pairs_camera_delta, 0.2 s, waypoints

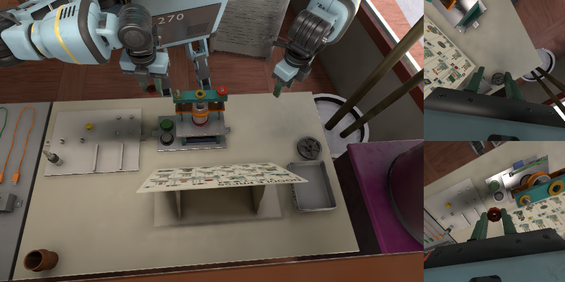R -172 -152 737, -4 44 90, 99 10 -1, 29. L 212 -158 770, -4 44 90, 73 -60 32, 44. Base. Camera 866, 4 -44 -90

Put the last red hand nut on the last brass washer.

R: position x=+12 y=-4 z=-5 rotation rx=-0.3 ry=+4.0 rz=+8.1 grip=-29 | L: position x=+0 y=+0 z=+0 | base forward=+0 left=+0 turn_left=+0.0
